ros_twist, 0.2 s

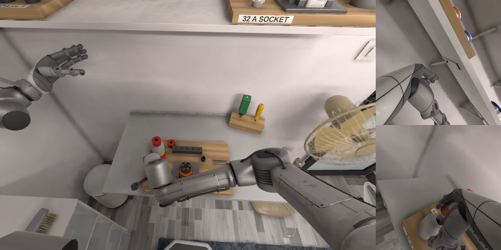R 438 200 96, 0 0 -100, 86 51 0, 72, tips 11 7 134, 25 95 135, 7 95 135, -11 44 71. L 584 397 540, 43 -90 10, -90 -43 -3, 104, tips 9 10 133, 25 -112 135, 7 -113 135, -11 -113 131. Camera 131 12 817, 64 7 -77, 11 -99 0

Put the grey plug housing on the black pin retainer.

right_twist: {linear: {x: 0.000, y: 0.001, z: -0.085}, angular: {x: 0.00, y: 0.00, z: 0.00}}
right_gripper: {position: 0.070}
right_thumb: {thumb_x: 0.000, thumb_y: 0.008, thumb_z: 0.000}
right_index: {index_x: 0.000, index_y: -0.008, index_z: 0.000}
right_middle: {middle_x: 0.000, middle_y: -0.005, middle_z: 0.000}
right_ring: {ring_x: 0.000, ring_y: 0.000, ring_z: 0.000}
left_twist: {linear: {x: 0.000, y: 0.000, z: 0.000}, angular: {x: 0.00, y: 0.00, z: 0.00}}
left_gripper: {position: 0.104}
left_thumb: {thumb_x: 0.000, thumb_y: 0.000, thumb_z: 0.000}
left_index: {index_x: 0.000, index_y: 0.000, index_z: 0.000}
left_middle: {middle_x: 0.000, middle_y: 0.000, middle_z: 0.000}
left_ring: {ring_x: 0.000, ring_y: 0.000, ring_z: 0.000}
